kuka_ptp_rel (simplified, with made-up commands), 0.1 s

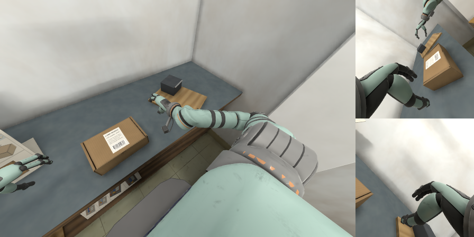R joints 8 60 -24 140 149 71 -131, 447 -253 179, 61 1 -79, 79 2 61, 50, tips 12 8 105, 18 70 106, 4 71 105. L joints 18 48 -7 123 97 -74 -10, 436 186 174, 28 -23 -93, -38 87 -33, 56, tips 13 -5 105, 18 -73 105, 3 -73 105. Torso joints 270. Base. Camera 100 -53 591, 43 -45 -79, -66 -75 6

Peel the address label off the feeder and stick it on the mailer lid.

END
